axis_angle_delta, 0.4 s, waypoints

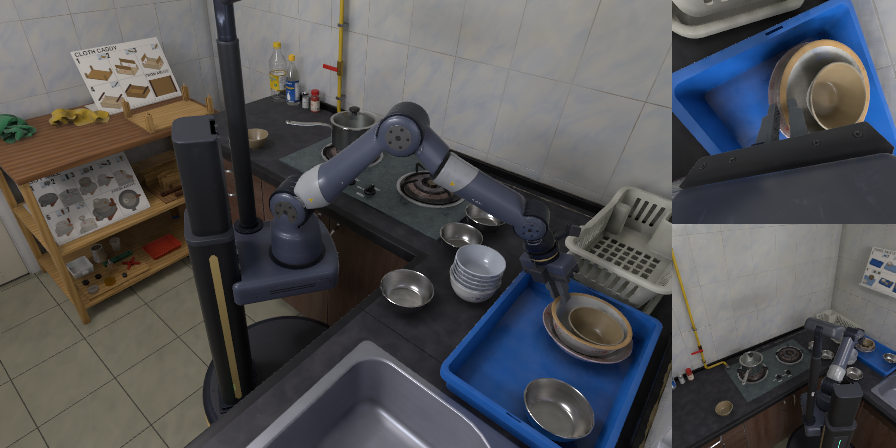R 610 -404 85, 44 -28 -85, 25 -87 42, 15. Base. Camera -116 -963 818, 23 77 -59, 96 -27 2

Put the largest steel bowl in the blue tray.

position: -7.0 5.6 8.1; rotation: 0.14 0.30 -0.94 20.7; gripper: 2.2
base: 0.0 0.0 0.0
